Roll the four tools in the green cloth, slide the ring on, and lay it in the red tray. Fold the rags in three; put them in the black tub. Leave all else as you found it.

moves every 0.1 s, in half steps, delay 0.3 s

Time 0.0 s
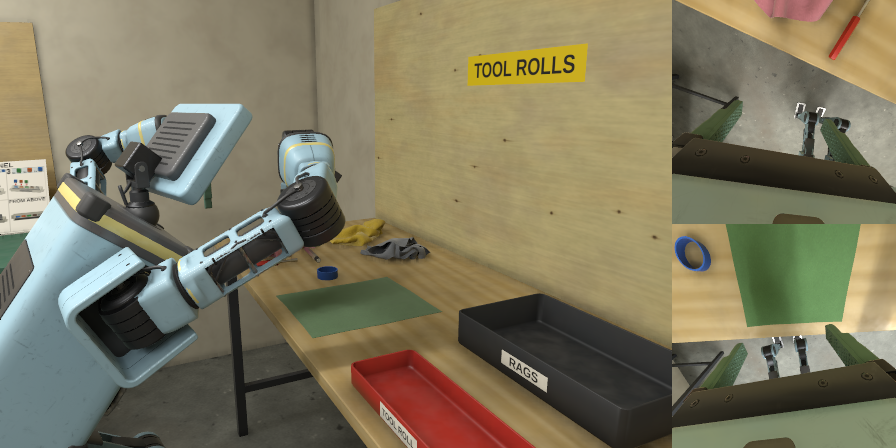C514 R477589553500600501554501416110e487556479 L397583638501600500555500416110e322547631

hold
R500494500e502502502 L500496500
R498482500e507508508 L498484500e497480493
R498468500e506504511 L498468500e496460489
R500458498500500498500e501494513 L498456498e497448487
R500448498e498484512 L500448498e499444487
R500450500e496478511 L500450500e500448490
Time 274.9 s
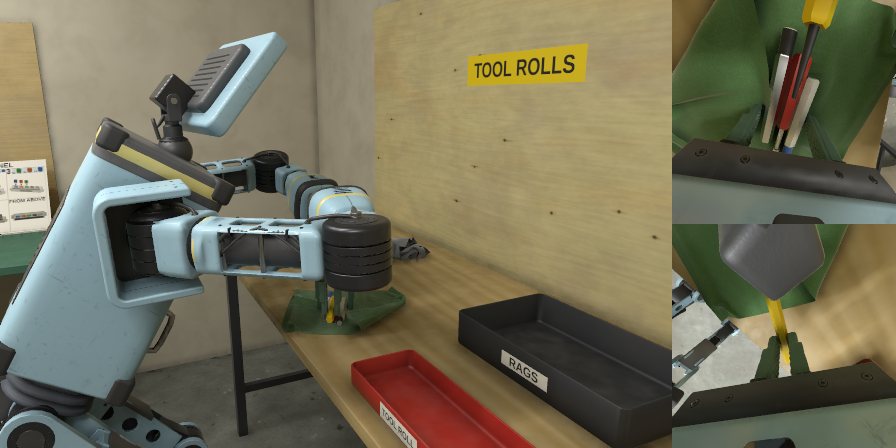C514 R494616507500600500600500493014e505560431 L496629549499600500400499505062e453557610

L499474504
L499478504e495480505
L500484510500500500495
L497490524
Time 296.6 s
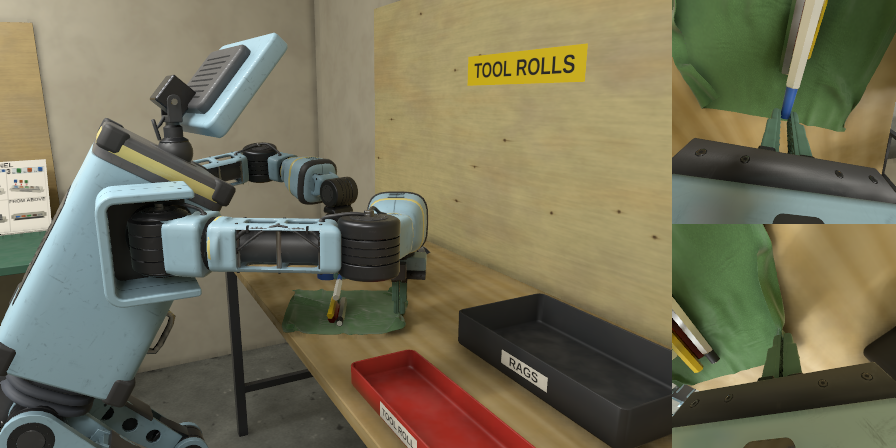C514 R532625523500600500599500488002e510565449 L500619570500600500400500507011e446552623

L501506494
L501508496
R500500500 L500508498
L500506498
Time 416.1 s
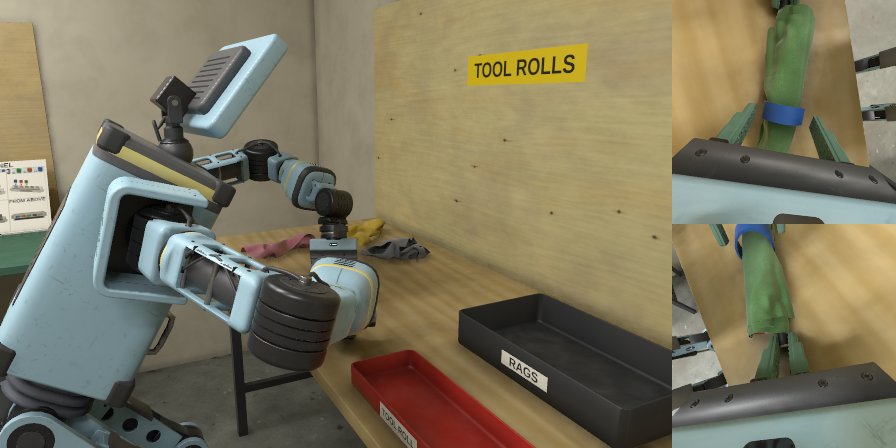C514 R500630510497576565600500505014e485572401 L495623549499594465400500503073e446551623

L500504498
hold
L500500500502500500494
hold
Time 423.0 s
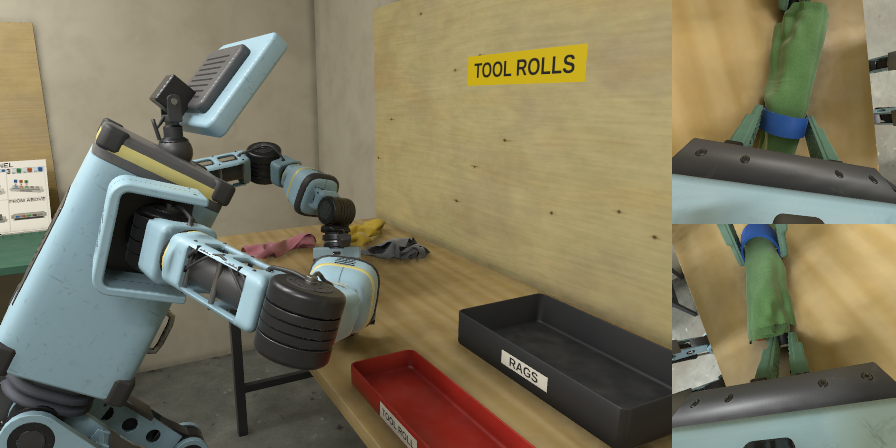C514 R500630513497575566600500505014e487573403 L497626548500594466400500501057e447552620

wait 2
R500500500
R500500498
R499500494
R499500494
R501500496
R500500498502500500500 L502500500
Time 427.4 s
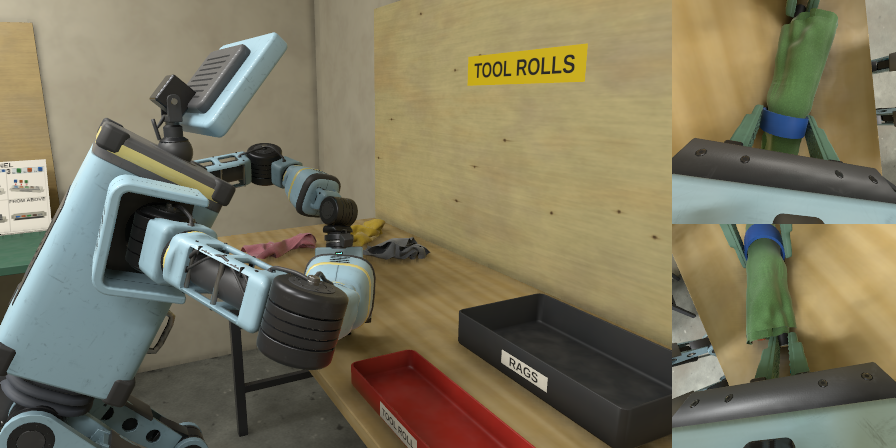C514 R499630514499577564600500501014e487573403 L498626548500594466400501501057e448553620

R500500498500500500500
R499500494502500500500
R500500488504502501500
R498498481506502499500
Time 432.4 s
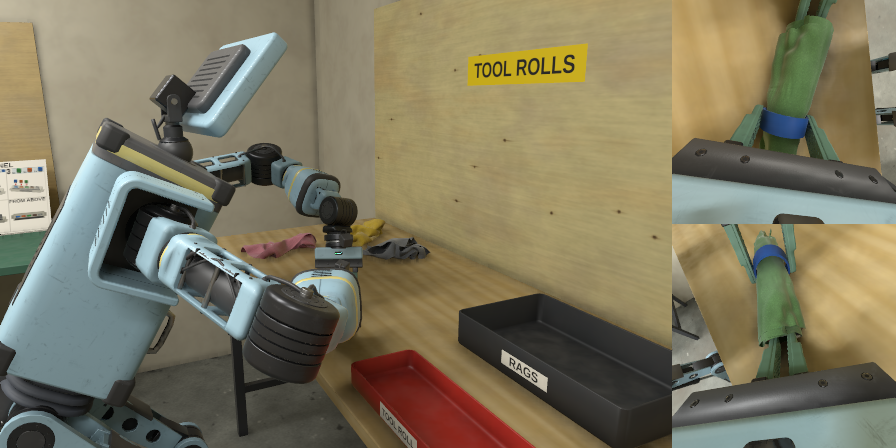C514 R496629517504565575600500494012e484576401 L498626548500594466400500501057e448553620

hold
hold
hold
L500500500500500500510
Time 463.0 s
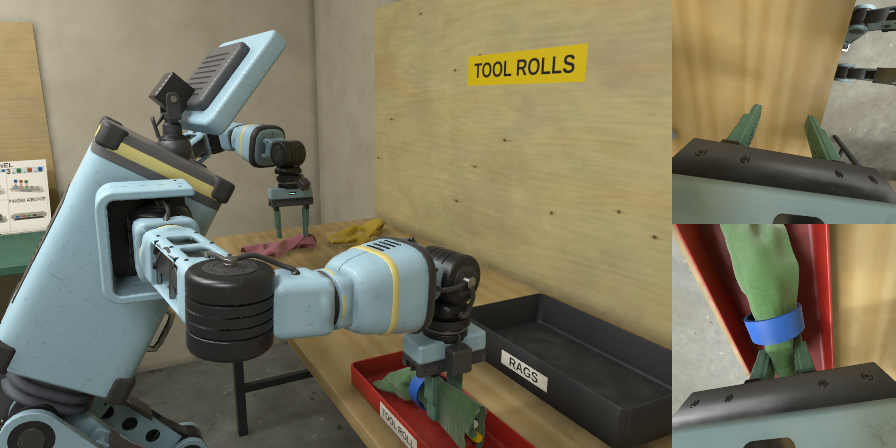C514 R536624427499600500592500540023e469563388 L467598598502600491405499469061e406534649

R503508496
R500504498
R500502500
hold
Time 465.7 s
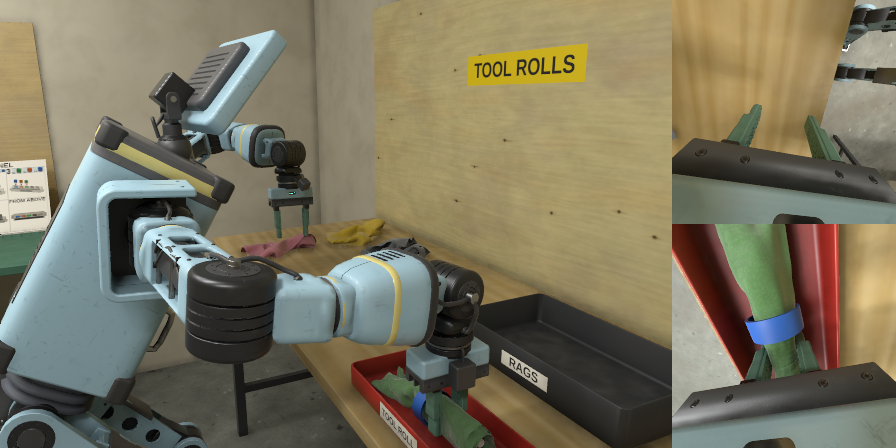C514 R536628425499600500592500540033e469563388 L467598598502600491405499469061e406534649

hold
hold
hold
hold
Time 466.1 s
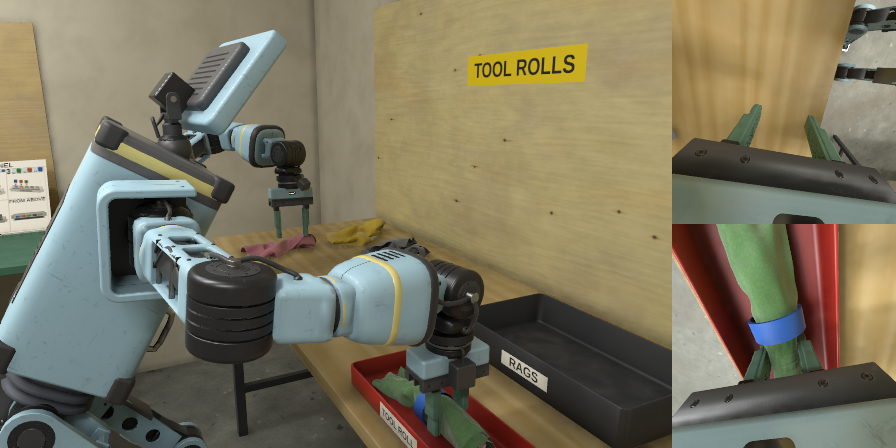C514 R536628425499600500592500540033e469563388 L467598598502600491405499469061e406534649

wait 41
R500500500500500500506
hold
hold
hold
hold
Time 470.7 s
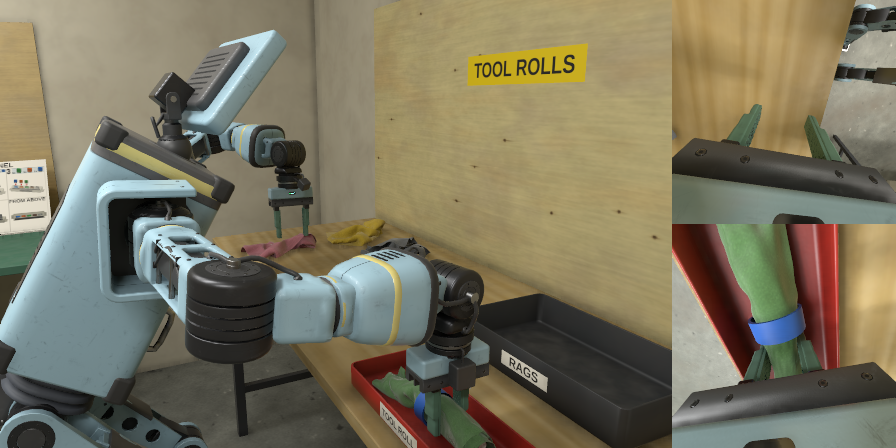C514 R536628425500600500592500540038e469563388 L467598598502600491405499469061e406534649

hold
hold
hold
hold
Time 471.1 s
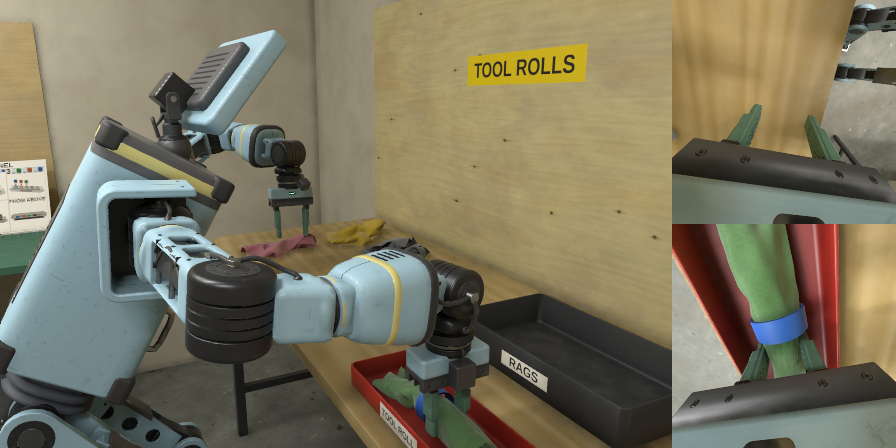C514 R536628425499600500592500540039e469563388 L467598598502600491405499469061e406534649

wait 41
R500500500500500500508
hold
hold
hold
hold
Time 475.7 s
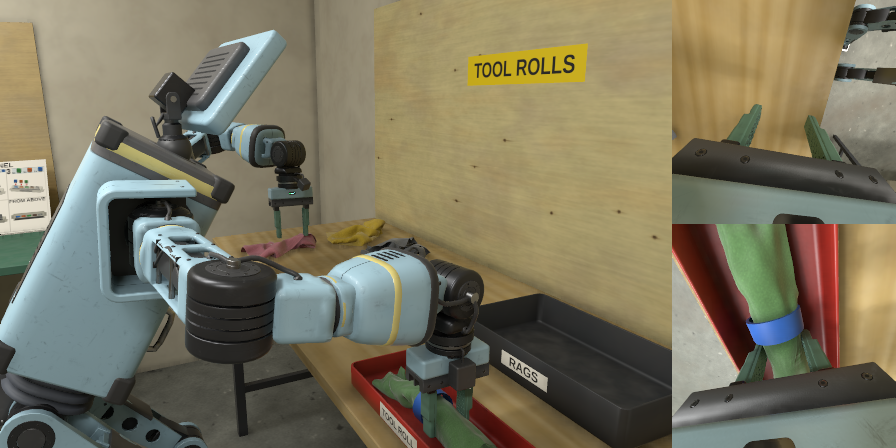C514 R536628425499600500592500540047e469563388 L467598598502600491405499469061e406534649

hold
hold
hold
hold
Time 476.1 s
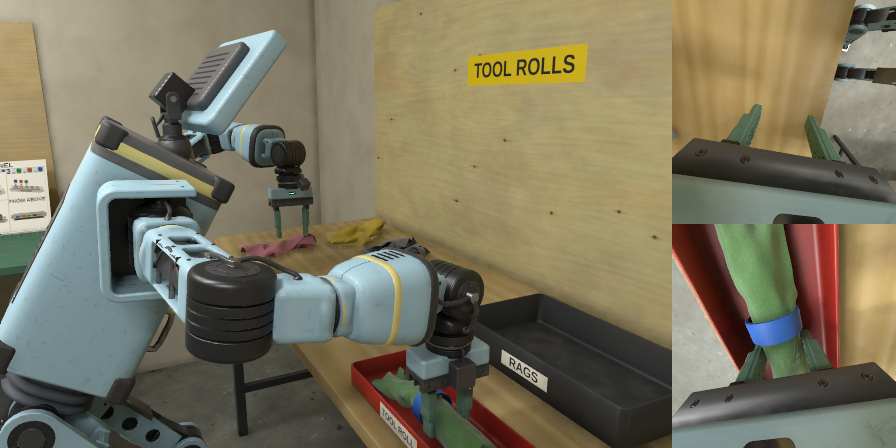C514 R536628425499600500592500540047e469563388 L467598598502600491405499469061e406534649

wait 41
R500500500500500500510
hold
hold
hold
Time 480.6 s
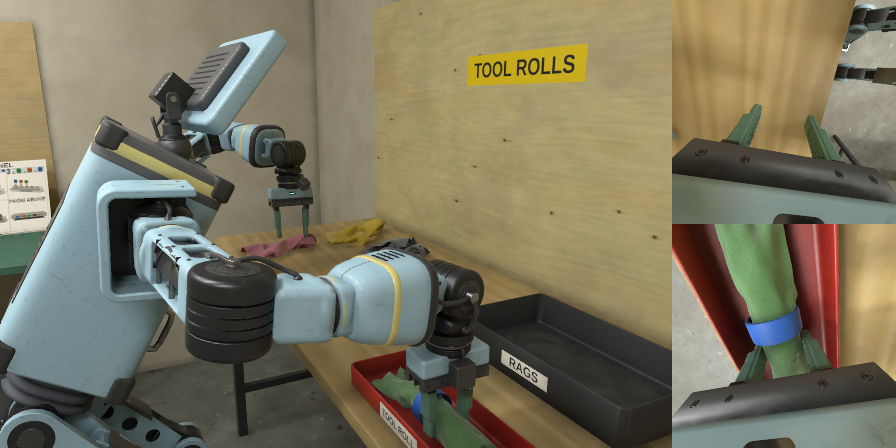C514 R536628425499600500592500540053e469563388 L467598598502600491405499469061e406534649

R500500500500500500508
hold
hold
hold
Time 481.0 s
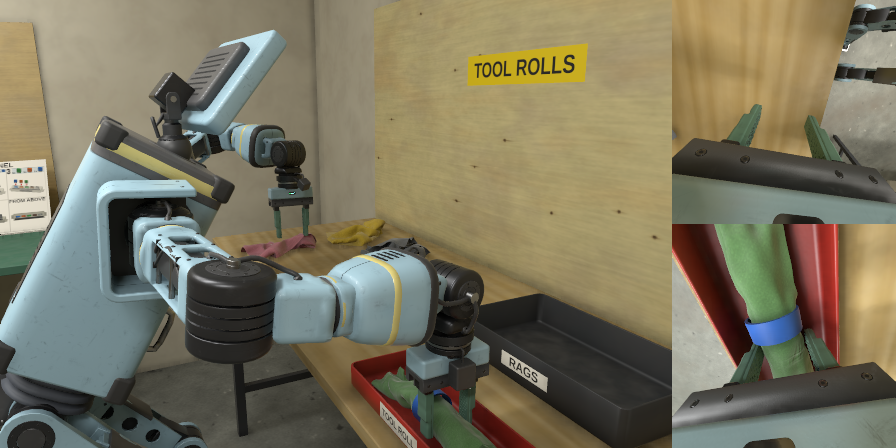C514 R536628425499600500592500540063e469563388 L467598598502600491405499469061e406534649

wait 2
R500488498
R500474498
R500460498
R501450496
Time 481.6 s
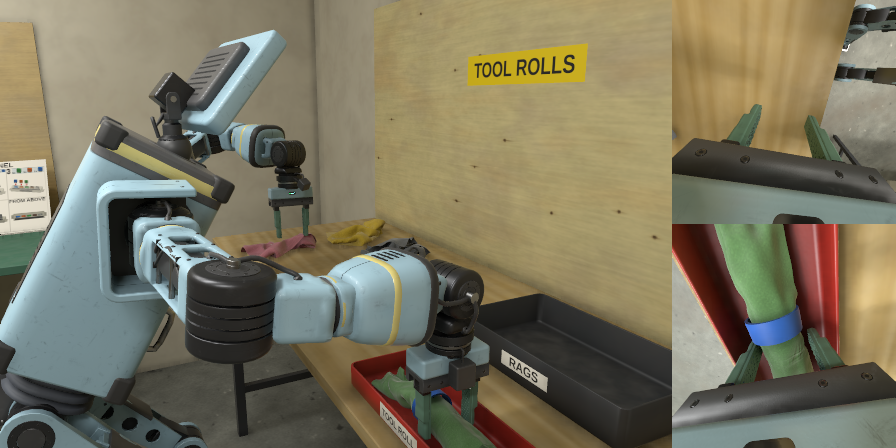C514 R536627425499600500592500540065e469563388 L467598598502600491405499469061e406534649

R503442496
R503440495502502500500
R507434495505502503500
R509428494509500504500
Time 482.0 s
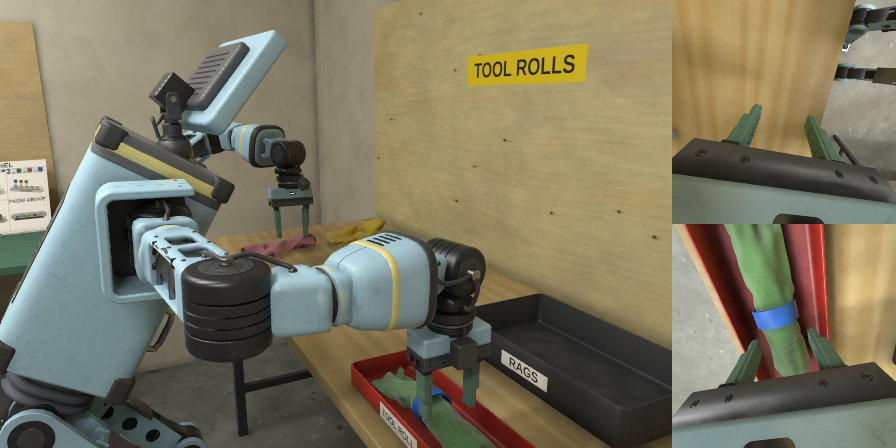C514 R537616424500600500592500540065e469562388 L467598598502600491405499469061e406534649

R509430494511498504500
R509438494509500504500
R507452495509500506500
R504468499509500506500
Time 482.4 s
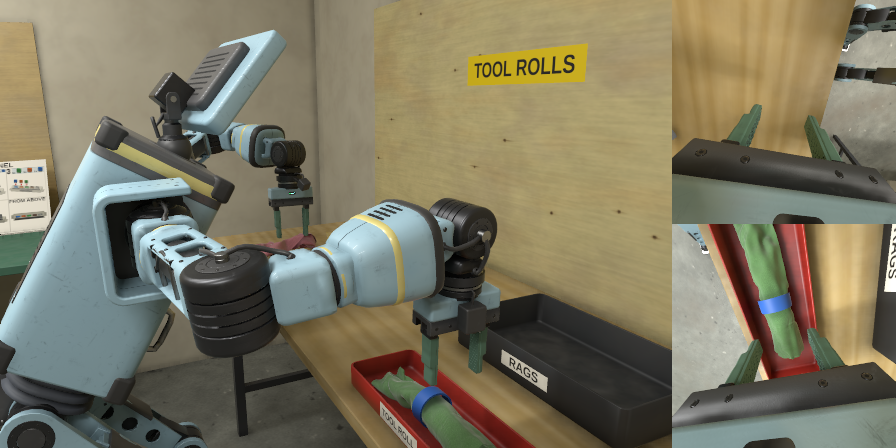C514 R539600423497600508592500540065e470560389 L467598598502600491405499469061e406534649

R502484500
R500494500502500500500
hold
hold
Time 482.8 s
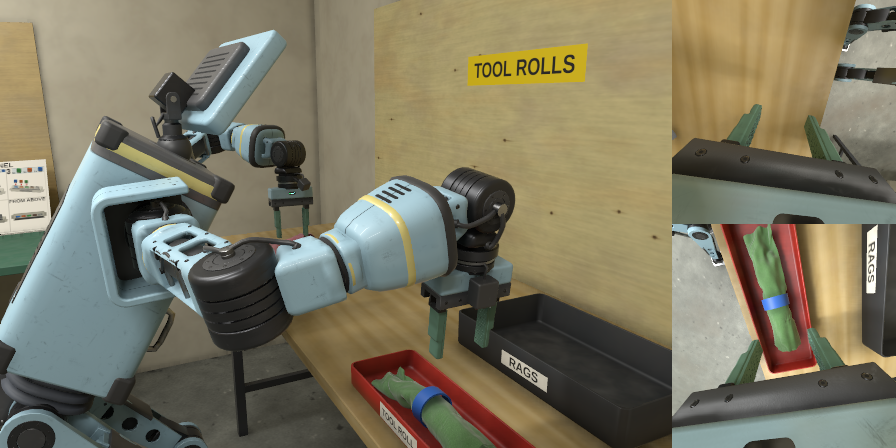C514 R539594423494599513592501540065e472559390 L467598598502600491405499469061e406534649

R499502504 L496500509500506500495
R498502510502500500497 L490502520500514500492
R494500521505500503500 L481502535500520500500
R492500529505500503500 L473502550502522500496
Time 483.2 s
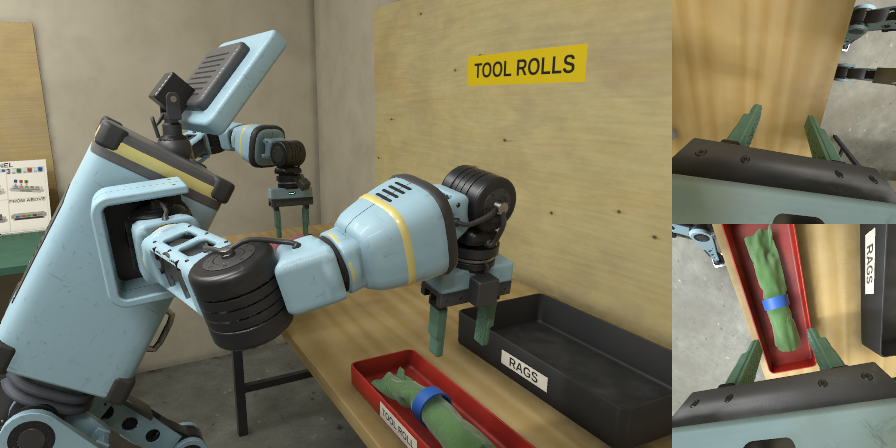C514 R539594423494599513592500540065e472559390 L467598599502600491405500470057e405534650

R490500539505500503500 L466504566502522500500
R489500545505500503500 L459506577502524500497e432526523
R485500552508500502500 L453506586502526500500e424538523
R484500558508500502497 L450506594502528500496
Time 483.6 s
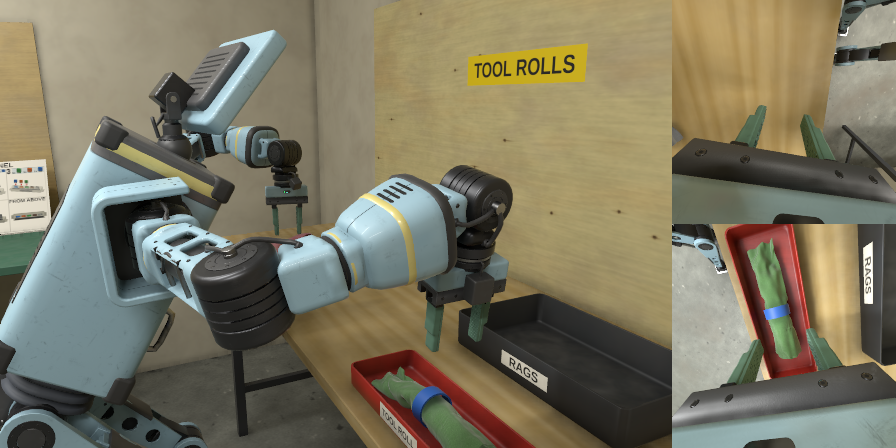C514 R538594429492598517592501539062e473559391 L461599609501600492401500486049e396539654

R483500564507500504500 L449508598502528500500
R481500570507500504500 L449508600502528500497
R481500572509500504500 L449508600502528500500
R481500574509500504500 L449510596502526500496
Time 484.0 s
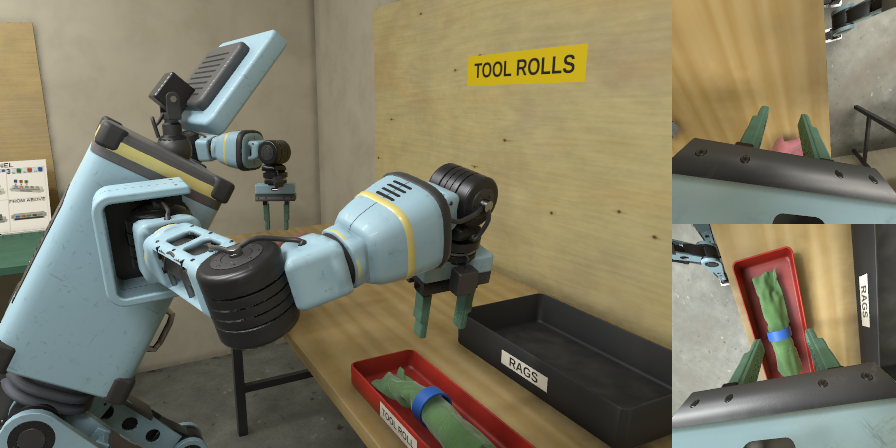C514 R535594441491597522592500539059e475560392 L451600629499600493400500506042e379547658

R478500575509500504500 L453510588502526500500
R477500579509500504497e521492515 L456510585504526501500
R479500579509500504500e525488517 L456514583504526499500
R479500579509500504500 L456518583502526498495
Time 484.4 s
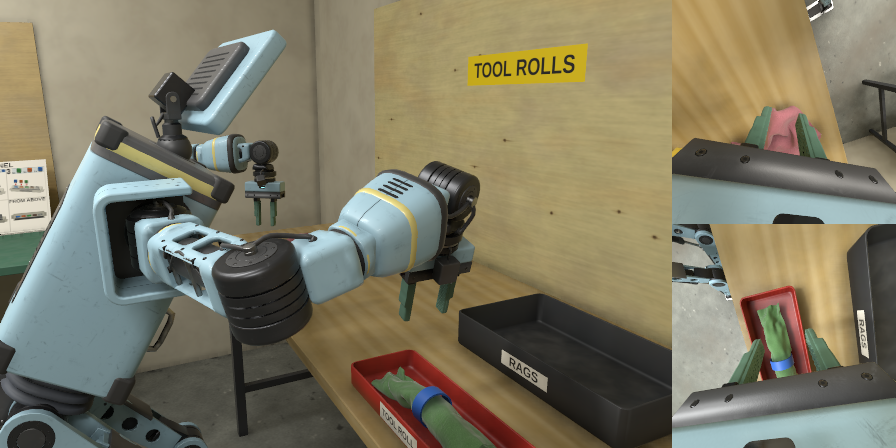C514 R530594457488595528592500539059e479560395 L440602650498600494403500526035e365554658

R478502575509500504500 L454524584504526499500
R478500575509500504500 L455526587504526499500
R481498572507500504500 L457530581504526499500
R481500570507500504497 L463532572504524499496
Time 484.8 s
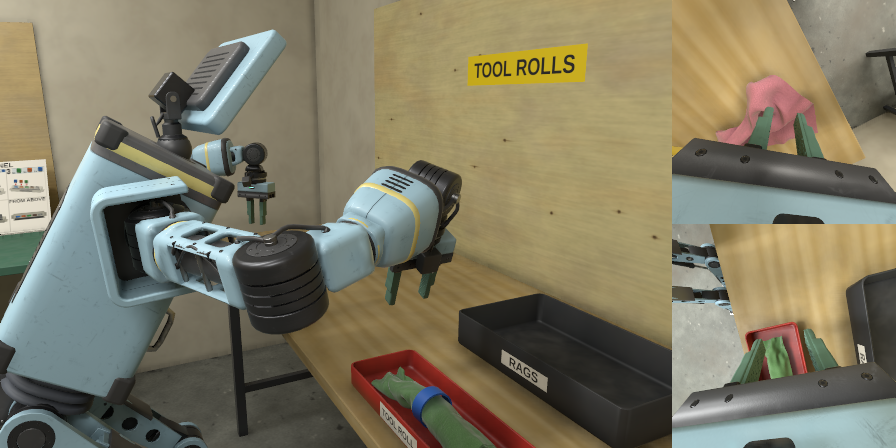C514 R526594474486593534592500539056e484559399 L431606668498600497410500544030e356559657

R482500566509500504500 L470532555504518499500
R483500560509498504500e521494525 L480530539502514498500
R487498552507498504500 L489530524502510498500
R488498547506500501500 L493532515502506498500
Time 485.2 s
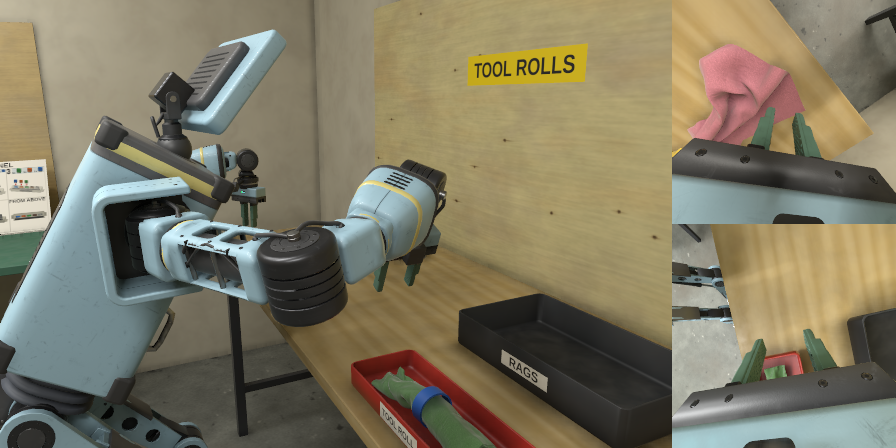C514 R522594490483591539592500539053e489559405 L422613683499600499419499558026e352561656

R490500541506500501500 L496532507500504500500
R491500533505500503500 L497530505500504500500
R494500521505500503497 L499524504
R497500514 L500516502
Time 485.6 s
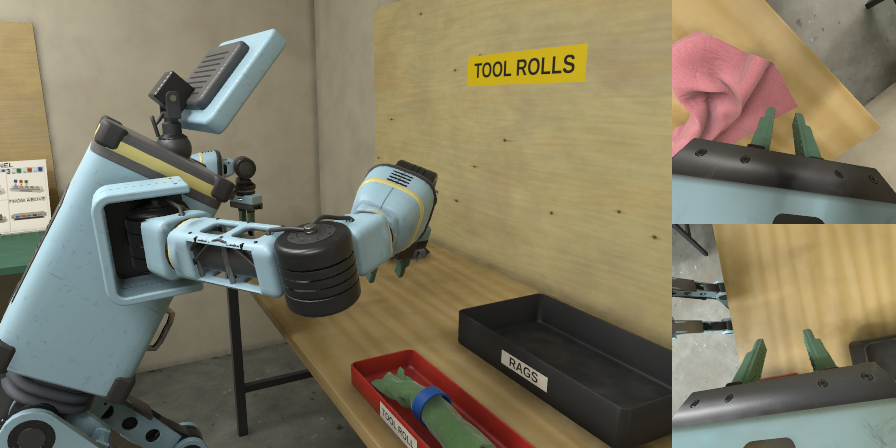C514 R519594501481588543592500540053e493559409 L420621687499600500422500563026e351562655

R499500506504500501500 L500508500
R500500502
hold
hold
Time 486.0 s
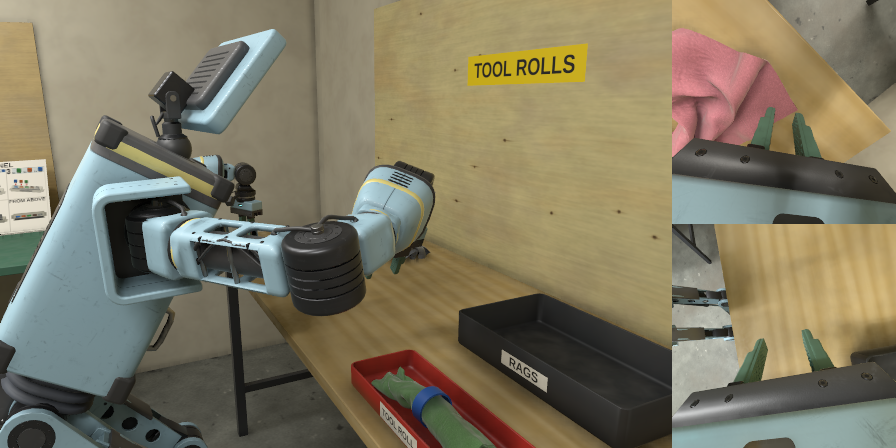C514 R518594504480587546592500540050e494559411 L420624688500600500423500564026e351562655

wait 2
L500508502
L498516502
L498522502
L498522502
L500518502
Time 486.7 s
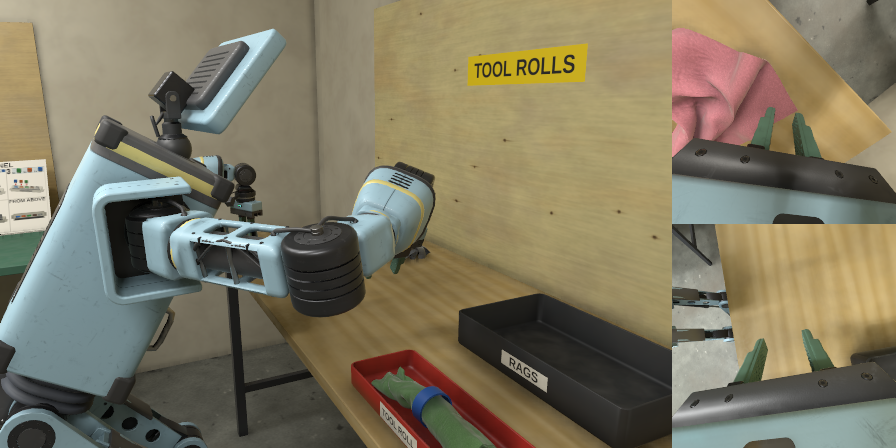C514 R518594503480586546592500540050e494559411 L420625688500600500423500564026e351562655

L500512500
L500508500
L500506500
hold
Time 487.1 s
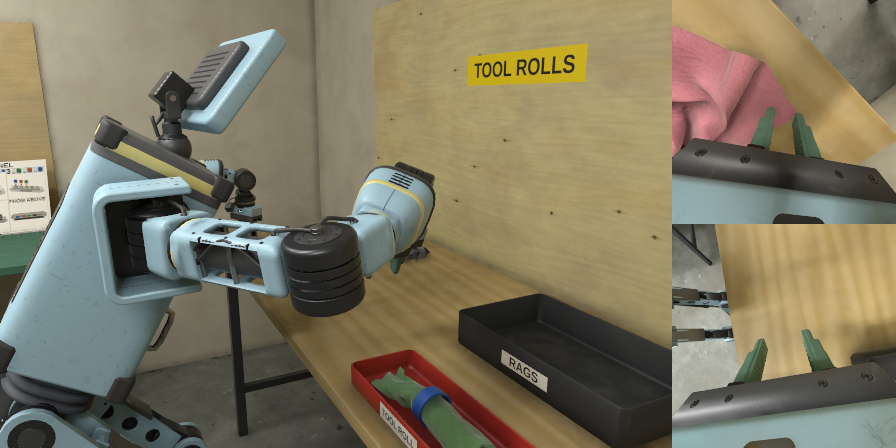C514 R518594504480586546592500540050e494559411 L420629689500600500423500564026e352562656

hold
hold
hold
L500504500
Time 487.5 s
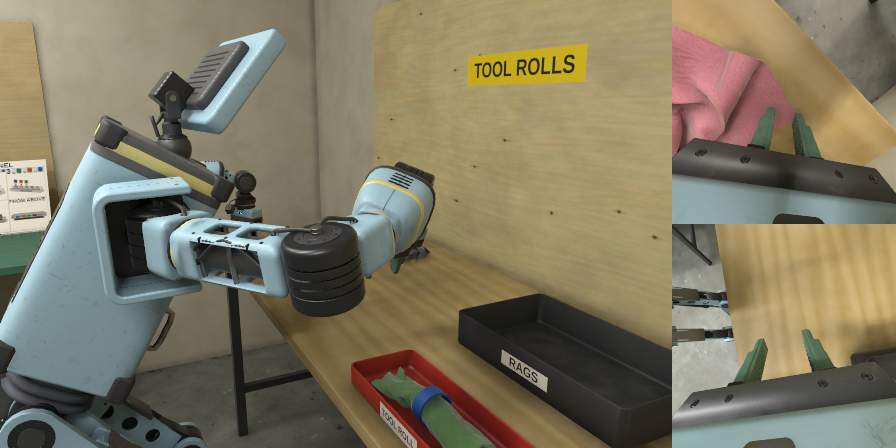C514 R518594503480586546592500540050e494559411 L420630688500600500423499564026e352563656

L498506500
L498506500
L498506500
hold
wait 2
